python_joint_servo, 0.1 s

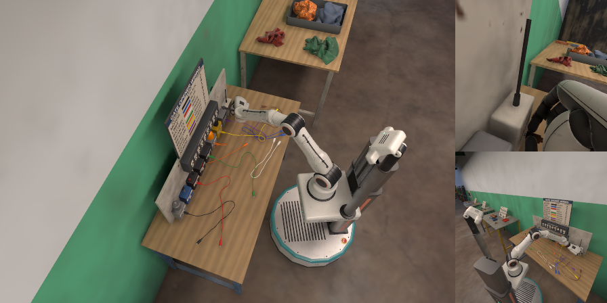R joints 45 43 83 -83 37 123, 558 -644 48, 35 -28 -89, -37 -92 14, 0, tips 22 50 155, 26 79 158, 9 64 89, -14 61 79, -31 60 72. Torso joints 467. Base. Camera 560 721 1819, 2 -50 -87, -100 5 -5
arm.servo_j([0.789, 0.754, 1.457, -1.451, 0.649, 2.143])
arm.gripper.move(0.000)
arm.move_thumb(0.022, 0.050, 0.155)
arm.move_index(0.026, 0.079, 0.158)
arm.move_middle(0.009, 0.064, 0.089)
arm.move_ring(-0.014, 0.061, 0.079)
arm.move_little(-0.031, 0.060, 0.072)
torso.move(0.467)
base.move(0.000, 0.000, 0.000)

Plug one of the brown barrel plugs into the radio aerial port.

arm.servo_j([0.789, 0.755, 1.457, -1.451, 0.649, 2.143])
arm.gripper.move(0.004)
arm.move_thumb(0.022, 0.048, 0.155)
arm.move_index(0.026, 0.081, 0.158)
arm.move_little(-0.030, 0.059, 0.072)
